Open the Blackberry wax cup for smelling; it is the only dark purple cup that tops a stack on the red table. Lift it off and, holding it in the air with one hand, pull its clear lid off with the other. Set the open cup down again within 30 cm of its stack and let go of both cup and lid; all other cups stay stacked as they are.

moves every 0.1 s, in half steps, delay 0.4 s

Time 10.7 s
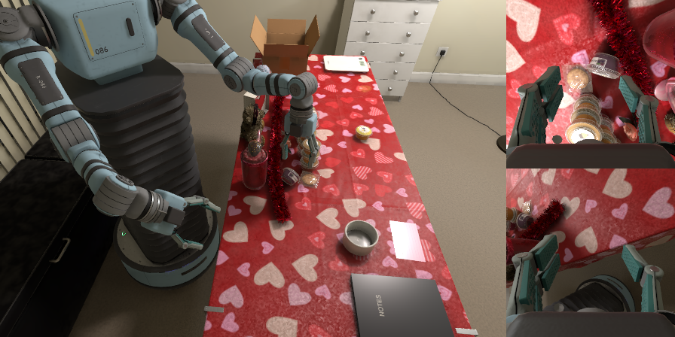C544 R469656359562575525467553422082e395617391 L533665429504599487411510545075e487620476

R505502509514510488500 L493512505499518496500
L495506503
hold
hold
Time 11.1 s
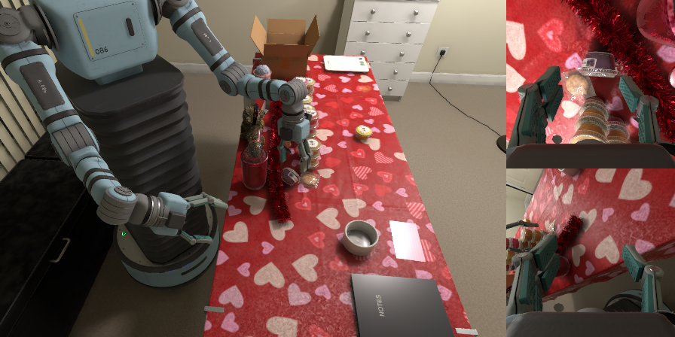C544 R474659364575560528466572440082e391623394 L530671431509598483427518566075e482627481

hold
L500508500498502498500
L502518502492504497500
L501530504486508498500
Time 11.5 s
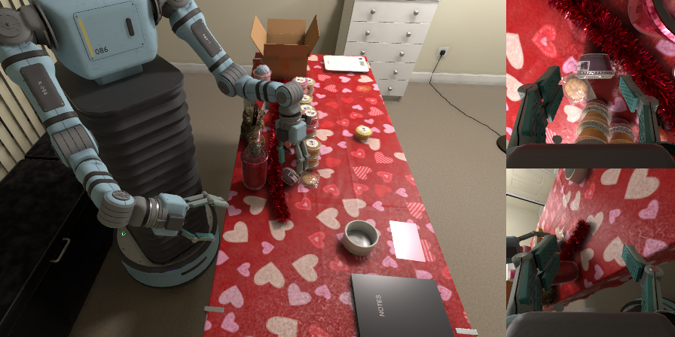C544 R474659365580554528467577446082e390625395 L529673432510598482433520571075e481629483

R502500502 L501538504482510497500
L502538500487508496500
R500500500 L500534498491504496500
L498524498
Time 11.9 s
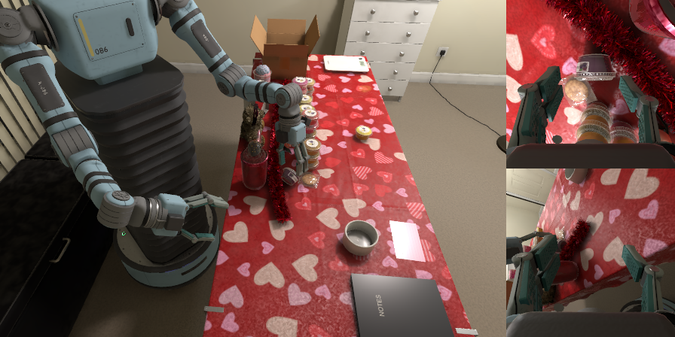C544 R474659365580554528467577446082e390625395 L529676432510597479435523572075e481629484

L500514498
L500506498
hold
hold
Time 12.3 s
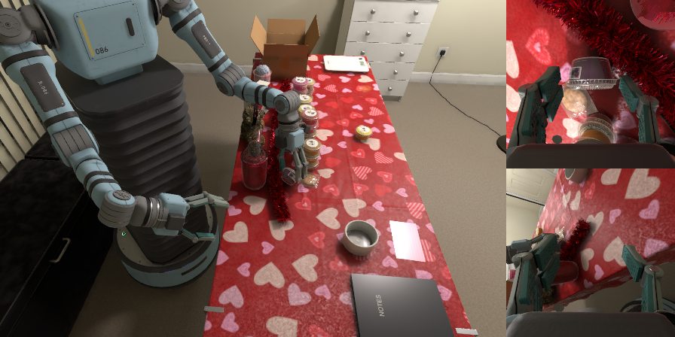C544 R474659365579554528467577446082e390625395 L530684432511595470439530573075e479632489

L500500500500500500485
hold
hold
hold
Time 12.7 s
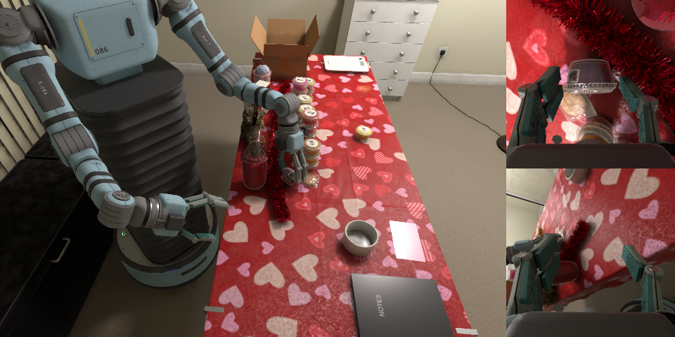C544 R474659365579554528467577446082e390625395 L530685432511595470439530573075e479632490

hold
L500500500500500500494
hold
hold
R502500502507504497500 L502490498
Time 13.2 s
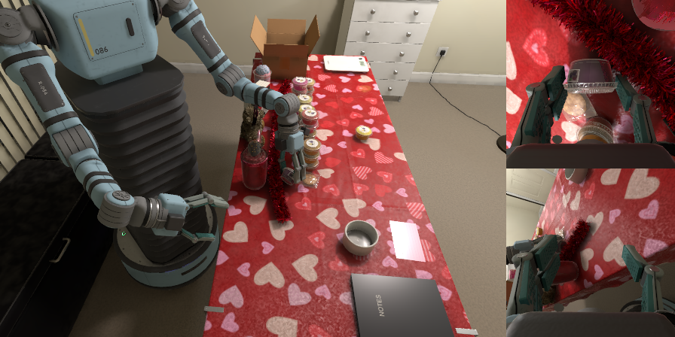C544 R474659365579554528467577446082e390625395 L530685432511595470439530573064e479632489

R503502505511508494500 L505478495
R505504509518514489500 L508458487500500502500
R505504509525518486500 L510440475499498504500
R503504507529522483500 L504430456501490508500
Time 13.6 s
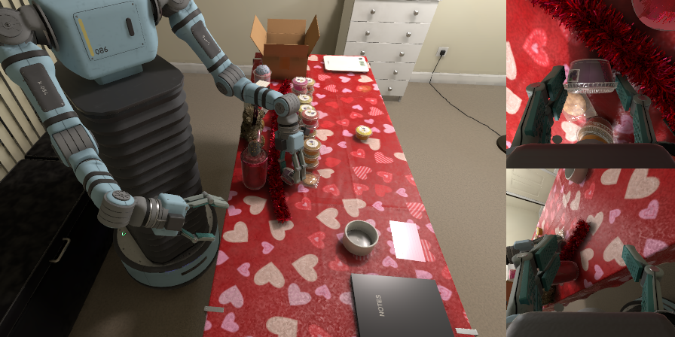C544 R474659365579554528467577446082e390625395 L530685432511595470439530573063e479632489

R499504504529524483500 L491430437500482512500
R496506501531522485500 L473440422499474518500
R494506499531522487500 L456452417498470520500
R492506497531522487500 L446468417498470520500
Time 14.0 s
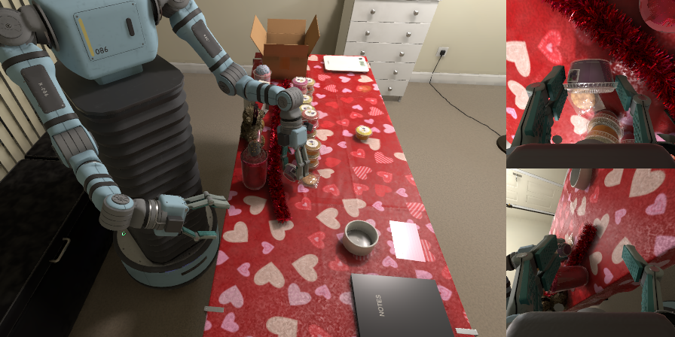C544 R475660367585545527468585459082e388628397 L531677429510595470438530572063e481630487

R491506496529524487500 L437480418498468520500
R487508494528522489500 L431492421496468520500
R485510493530522489500 L427502422495468519500
R483514491530522489500 L420510423495466519500
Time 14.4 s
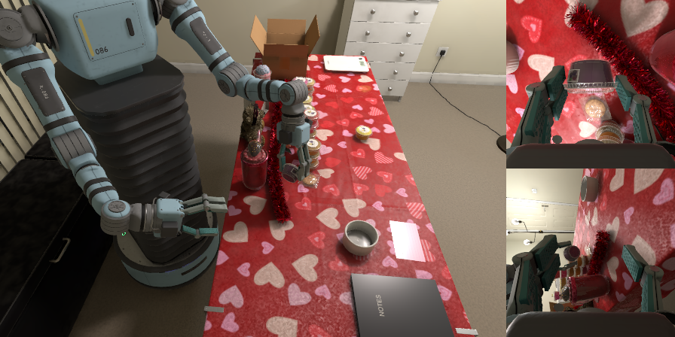C544 R475661367593530520473595485082e384632401 L527665414504596471423522560063e482622472

R484514489528522491500 L420514427495468519500
R485510491524518492500 L417516428495466519500
R489508494517512495500 L417514430493466519500
R494504497509506497500 L417504432493466517500
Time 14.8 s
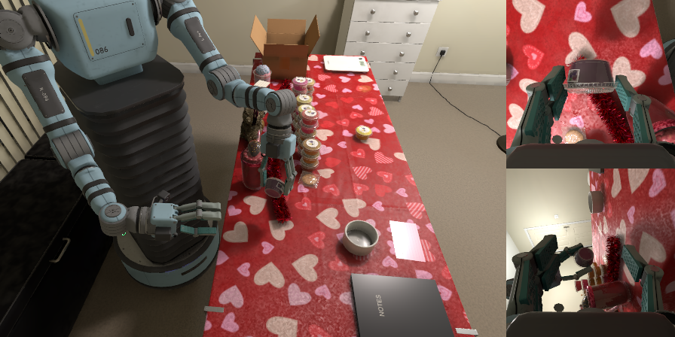C544 R473663366598519510480597510082e380636405 L512663397497595470409510540063e475618459

L424496438495470515500
L442492451496476511500
L463492469497484508500
L482494485
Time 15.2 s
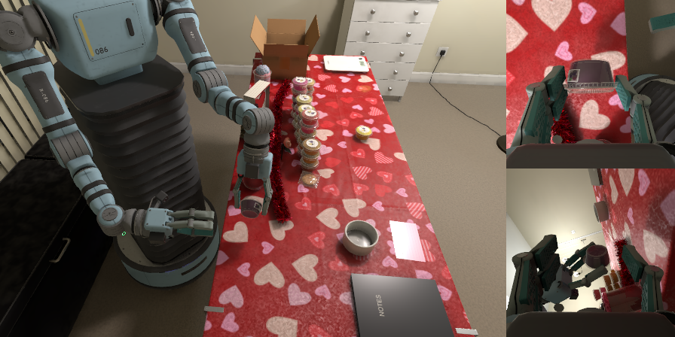C544 R470665364599513501488595528082e377638408 L497666383492594467402499519063e466616451

hold
L502498500498500502500
hold
hold
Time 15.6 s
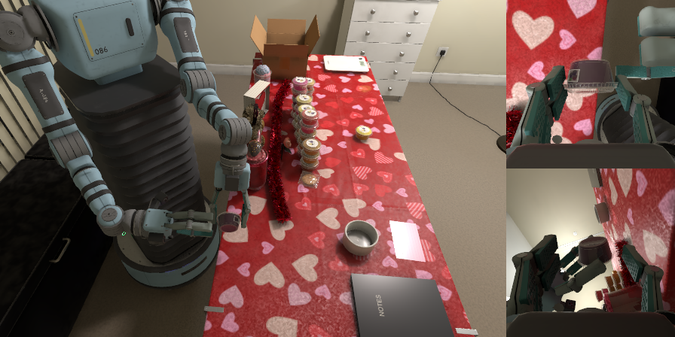C544 R469665364599512499489595530082e376638408 L482665371491592463401489498063e459613446

R510502500500500500490
R522504500
R539506499500502500500
R547508498 L500500500
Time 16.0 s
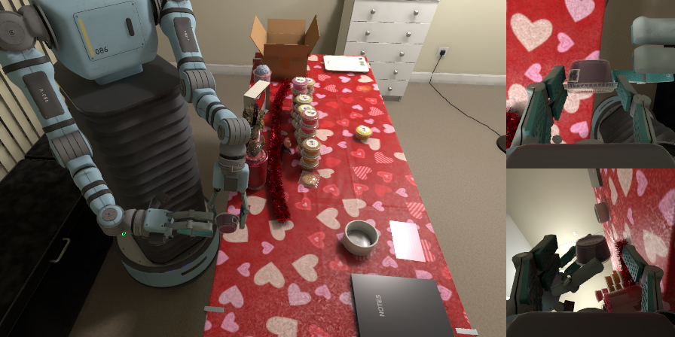C544 R469665364599512499489595530082e376638408 L482664370490592462401488497063e459613446

R543508499
R528506501
R514504500499500504500
hold
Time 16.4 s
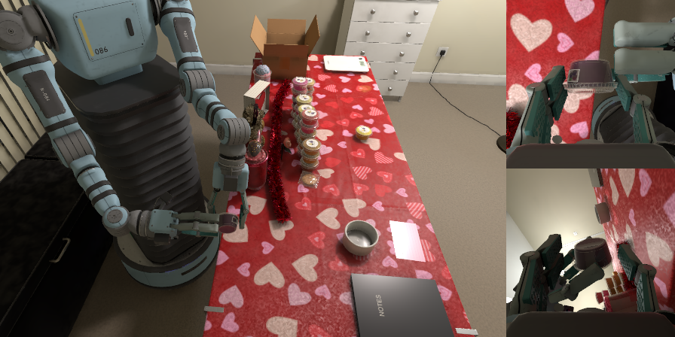C544 R474666364599512499489595530072e381636407 L482664370490592462401488497063e459613446

hold
R500500500500500500477
hold
hold
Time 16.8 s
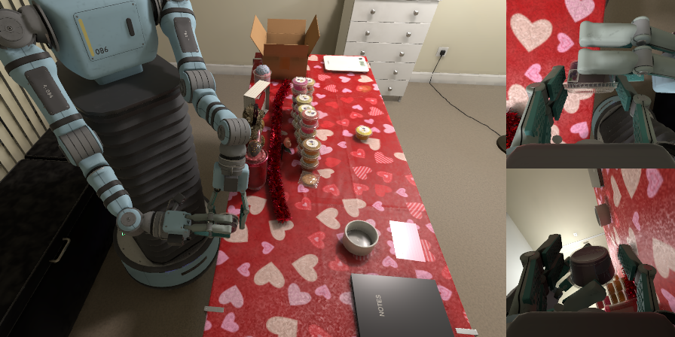C544 R480667364599512499489595530072e387632404 L482665370490592462401488497063e459613446

hold
hold
hold
L500498500500500500518
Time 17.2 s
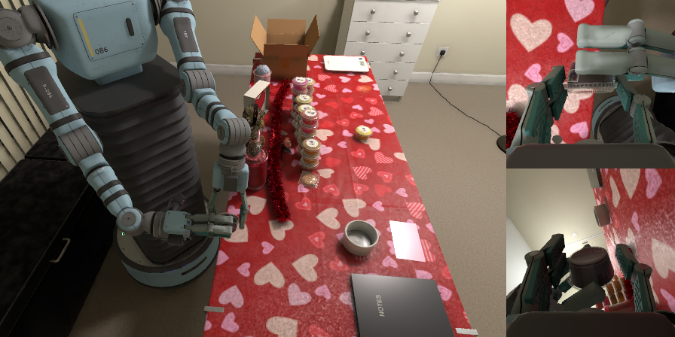C544 R480667364599513499488595530065e388632403 L482664370490592462401488497063e459613446

hold
hold
hold
R500498500502500500500
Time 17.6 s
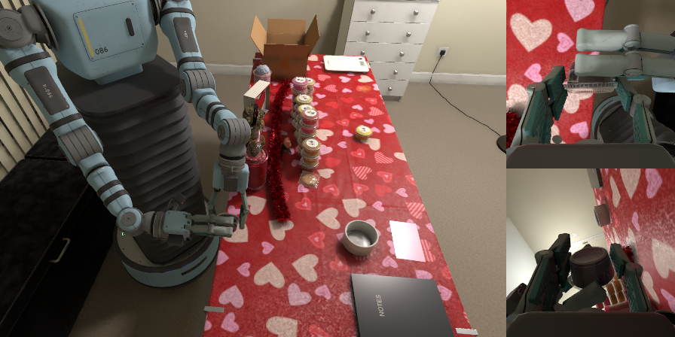C544 R481667364599512499489595530051e388632403 L482665370490592462401488497063e459613446

R500500502508502499500 L500498502
R500504502518502501500 L500496502
R499506504528504501500 L500494502
R497506504532504502500
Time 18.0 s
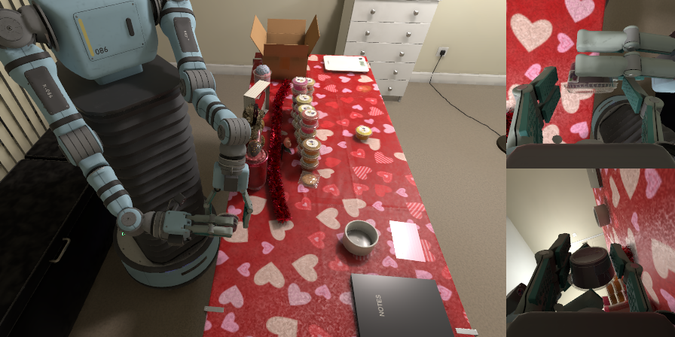C544 R481667364599513499488595530051e388632403 L482664370490592462401488497082e460613446

R497506504536504500500
R497506504538504501500
R499506504538504501500
R499506506538504503500
